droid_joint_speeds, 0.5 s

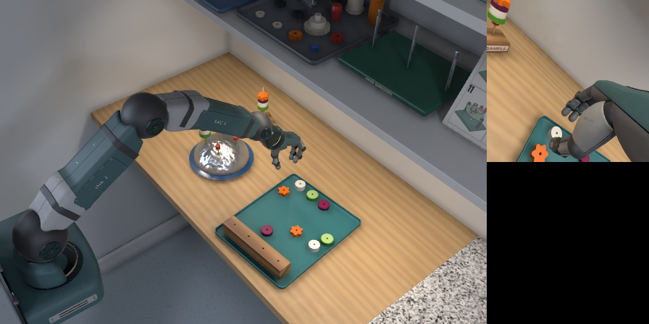R joints -2 49 78 15 0, 762 38 110, 2 0 -100, 100 3 2, 39, tips 15 20 124, 22 74 125, 4 74 125. Torso joints 676. Camera -37 -920 1316, 40 59 -70, 82 -57 -1

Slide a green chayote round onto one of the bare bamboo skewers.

[0.19, 0.38, -0.43, 0.04, 0.01, 0.59, 0.000, 0.000, 0.000, 0.000, 0.000, 0.000, 0.000, 0.000, 0.000, 0.000]
